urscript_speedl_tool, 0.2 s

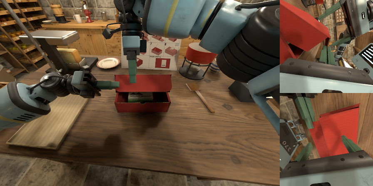R -24 204 294, 1 95 -31, -1 31 95, 98. L -85 222 251, 100 0 -1, 0 -92 -39, 2. Base. Head 0 46. Camera 389, 0 72 69, 100 0 0

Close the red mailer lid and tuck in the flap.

speedl(in_tool([-0.002, 0.003, 0.012, -0.04, 0.00, 0.00]), a=5) # right
rq_move(29) # right
speedl(in_tool([0.000, 0.000, 0.000, 0.01, -0.01, 0.01]), a=5) # left
rq_move(255) # left
set_base([0.000, 0.000, 0.00])
set_head([0.00, 0.00])
